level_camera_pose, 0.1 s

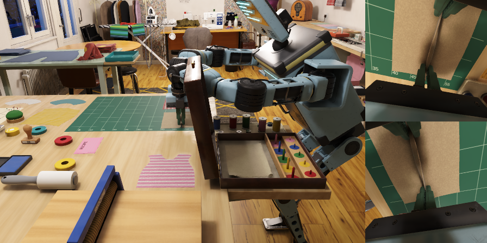R -22 506 1288, 0 100 1, -100 0 1, 2. L -23 506 1170, 1 100 1, 100 -1 -1, 7. Base. Camera 523, -1 40 92, 100 3 0
R495626572500600501400500501002 L494627542501600501600499499007 B500500500

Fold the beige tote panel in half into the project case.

R495622572500600501400500501001 L494623542501600501600499499007
